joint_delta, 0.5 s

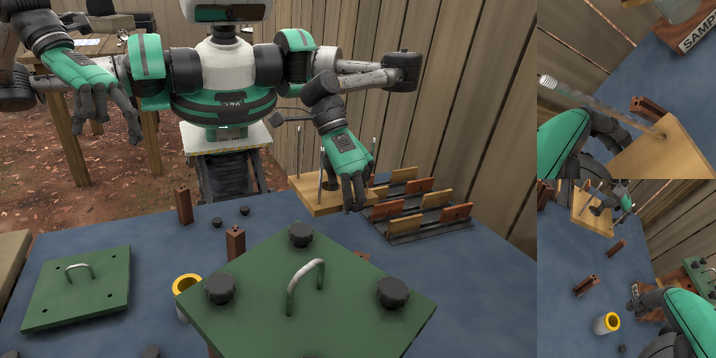R joints 74 83 -29 119 111 -84 -21, 419 -280 294, 12 -7 -99, 54 84 0, 96, tips 15 -12 123, 23 106 124, 6 106 125, -10 40 67, -21 39 60. L joints 104 46 -89 115 55 -88 68, 534 135 145, 0 17 -99, -100 -3 -1, 43, tips 15 -15 124, 24 -73 125, 7 -73 125, -10 -42 56, -22 -42 51. Torso joints 196. Base. Camera 1000 -172 513, -82 26 -51, 30 95 0

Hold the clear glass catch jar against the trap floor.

R498509502505507504498500t500500500i500500500r500500500l501500500 L502500502501506496499485t502465490i497517495m499517494r499499499l500500500 B545501500
